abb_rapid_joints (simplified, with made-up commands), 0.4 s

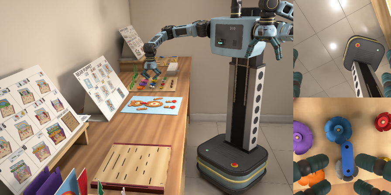R joints 73 74 -85 103 -97 79 85, 446 -368 842, 1 0 -100, -56 83 0, 27, tips 19 -22 109, 19 22 109, -19 22 109, -19 -22 109. L joints 116 86 -86 121 -72 114 -36, 342 355 1086, 0 0 -100, 24 -97 0, 112, tips 19 66 131, 19 -66 131, -19 -66 131, -19 66 131. Torso joints 661. Base. Camera 1393 928 1343, -53 -77 -37, -81 59 -7
T_ROB_R: MoveAbsJ [72.8,74.0,-85.2,103.1,-97.4,79.1,85.3], v10, fine, tool0;
T_ROB_R: g_MoveTo 27.4;
T_ROB_R: Set_thumb [18.5,-21.9,109.2];
T_ROB_R: Set_index [18.6,21.7,109.3];
T_ROB_R: Set_middle [-18.6,21.6,109.0];
T_ROB_R: Set_ring [-18.6,-21.6,109.1];
T_ROB_L: MoveAbsJ [116.4,86.1,-85.9,121.3,-71.6,114.4,-36.5], v10, fine, tool0;
T_ROB_L: g_MoveTo 111.7;
T_ROB_L: Set_thumb [18.5,66.1,131.0];
T_ROB_L: Set_index [18.6,-66.1,131.1];
T_ROB_L: Set_middle [-18.6,-66.1,131.1];
T_ROB_L: Set_ring [-18.6,66.1,131.0];
Set_torso [661.1];
Set_base [0.0,0.0,0.0];

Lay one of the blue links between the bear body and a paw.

T_ROB_R: MoveAbsJ [67.3,84.3,-85.7,112.1,-100.0,55.9,83.0], v150, fine, tool0;
T_ROB_R: g_MoveTo 25.6;
T_ROB_R: Set_thumb [18.5,-21.0,109.2];
T_ROB_R: Set_index [18.6,20.8,109.3];
T_ROB_R: Set_middle [-18.6,21.0,108.9];
T_ROB_R: Set_ring [-18.6,-21.2,109.1];
Set_base [0.0,0.1,0.0];
